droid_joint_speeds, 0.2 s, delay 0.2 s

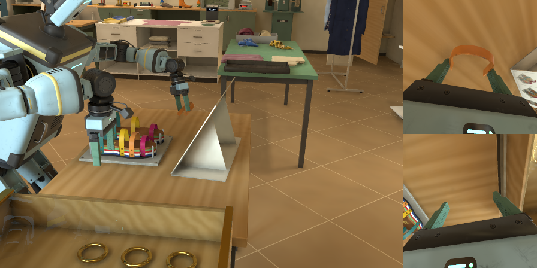R joints 123 75 -91 125 -85 93 -129, 398 -345 165, 0 1 -100, 0 -100 -1, 101. L joints 85 79 -67 100 89 -67 53, 492 458 59, 23 -18 -96, 53 -80 28, 86. Torso joints 407. Base. Camera 803 -1374 636, -11 93 -35, 99 13 2

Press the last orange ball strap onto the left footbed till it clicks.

[0.00, 0.00, 0.00, 0.00, 0.00, 0.00, 0.00, 0.08, -0.31, 0.40, -0.19, 0.62, -1.59, 0.83, 0.69, 0.33, 0.000, 0.000, 0.000, 0.00]
